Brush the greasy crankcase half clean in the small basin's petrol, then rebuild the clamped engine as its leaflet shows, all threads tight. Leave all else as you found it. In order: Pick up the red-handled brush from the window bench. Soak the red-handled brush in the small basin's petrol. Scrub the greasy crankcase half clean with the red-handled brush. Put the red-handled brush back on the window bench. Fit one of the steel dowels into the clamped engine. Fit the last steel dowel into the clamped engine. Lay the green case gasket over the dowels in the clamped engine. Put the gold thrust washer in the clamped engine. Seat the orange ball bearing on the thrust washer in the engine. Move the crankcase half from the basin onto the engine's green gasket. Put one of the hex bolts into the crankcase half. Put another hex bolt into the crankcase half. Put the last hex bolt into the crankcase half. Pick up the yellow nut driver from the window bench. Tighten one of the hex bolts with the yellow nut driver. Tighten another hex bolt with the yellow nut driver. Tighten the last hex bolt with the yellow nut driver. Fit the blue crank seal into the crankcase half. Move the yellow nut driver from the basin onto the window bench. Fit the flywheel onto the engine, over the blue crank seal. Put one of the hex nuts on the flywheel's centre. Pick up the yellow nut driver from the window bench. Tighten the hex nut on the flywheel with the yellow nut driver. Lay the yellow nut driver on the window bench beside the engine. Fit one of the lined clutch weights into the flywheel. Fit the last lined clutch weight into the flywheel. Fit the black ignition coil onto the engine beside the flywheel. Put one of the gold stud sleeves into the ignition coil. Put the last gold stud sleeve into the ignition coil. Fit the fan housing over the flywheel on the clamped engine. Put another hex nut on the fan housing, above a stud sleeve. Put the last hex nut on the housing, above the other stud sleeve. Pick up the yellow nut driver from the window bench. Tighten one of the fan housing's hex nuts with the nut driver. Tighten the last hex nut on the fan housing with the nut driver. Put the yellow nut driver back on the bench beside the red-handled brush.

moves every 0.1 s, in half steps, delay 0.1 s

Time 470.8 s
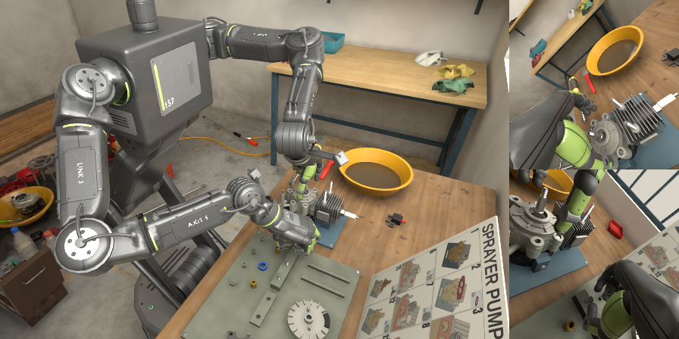C537 R525654379508600502600491502009t517530606i518565608m506544574r490540566l479539560e427610345 L533635414497600501450499413077t515499624i524408625m506407625r490459566l479461560e532562462

hold
hold
hold
Rt500505500i500495500
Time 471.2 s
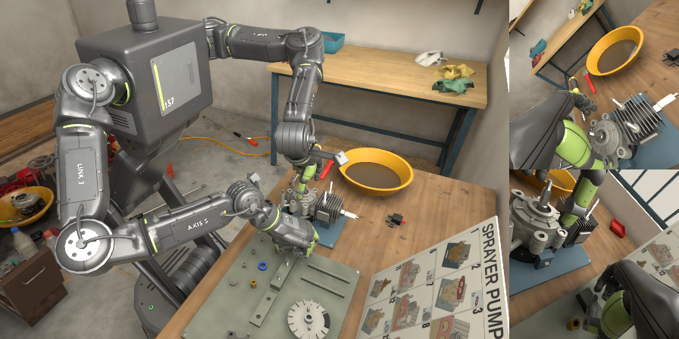C537 R525656379509600502600491502009t517530606i518565608m506544574r490540566l479539560e426611345 L533635414497600501450499413077t515499624i524408625m506407625r490459566l479461560e532562462

hold
Ri500495500
Ri500495500
Rt500501500i501495500
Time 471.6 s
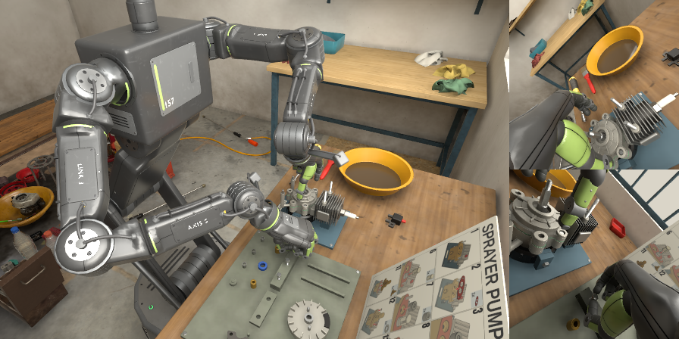C537 R525656379509600502600491502003t517534606i518560608m506544574r490540566l479539560e426611345 L533635414497600501450499413077t515499624i524408625m506407625r490459566l479461560e532562462

Rt500501500i501495500
Rt500499499i500499499
Rt501502498i501498498m500500498r500500498l500500498
Rt501504497i501497497m500500497r500500497l501500497
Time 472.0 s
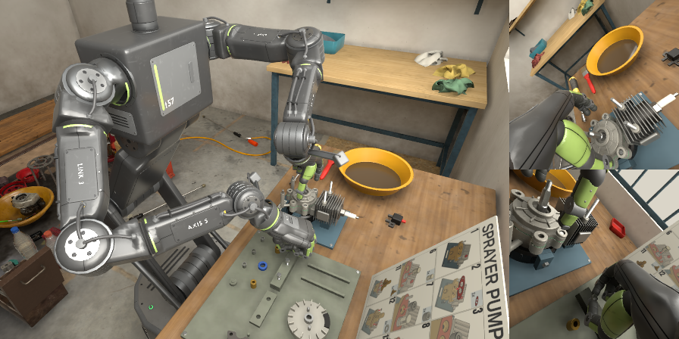C537 R525655379509600502600491502001t517534607i519556609m506544574r490540566l479539560e426611345 L533635414497600501450499413077t515499624i524408625m506407625r490459566l479461560e532562462

Ri501496498m500500497r500500497
Rt500504499m500500497r500500497l501501497
Rm500500497r500500497
Ri500496498m500500497r500500497l500500498
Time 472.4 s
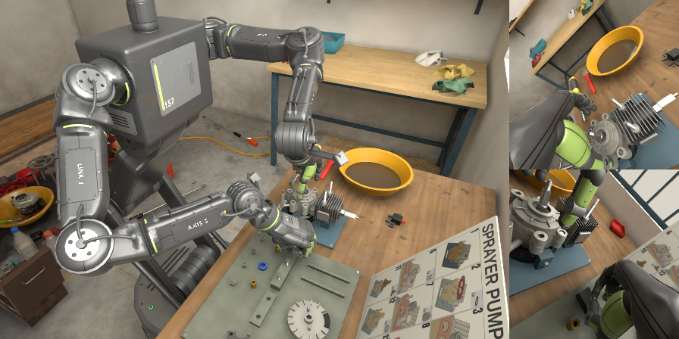C537 R525656379509600502600491502000t518535605i519556607m506544570r490540562l479540556e426611345 L533635414497600501450499413077t515499624i524408625m506407625r490459566l479461560e532562462

Rt501504499m500500497r500500497l500500498
hold
R500492504m500500497r500501497l500501498
R500480504e507486493
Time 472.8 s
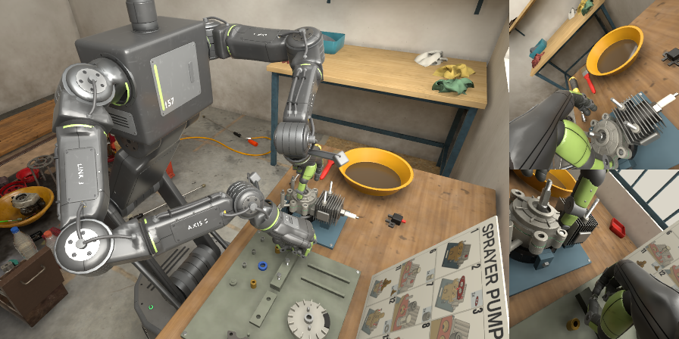C537 R525656379509600502600491502000t518535606i519556607m506544567r490540559l479540553e426611345 L533635414497600501450499413077t515499624i524408625m506407625r490459566l479461560e532562462

R500468502m500500497l500501498
R498458500m500501498r499501499
R498464502500500502500
R500482502
